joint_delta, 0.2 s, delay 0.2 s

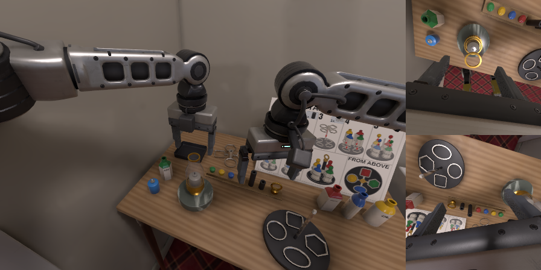R joints 92 51 -81 122 -84 98 -109, 362 -176 225, 0 0 -100, 0 100 0, 110. L joints 106 6 -104 74 109 -84 -140, 478 -14 228, 0 0 -100, -41 -91 0, 85. Torso joints 429. Base. Camera 127 -8 518, 81 -7 -58, -9 -100 0

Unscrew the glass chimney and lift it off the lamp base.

L493502501505492504482500 B500500500
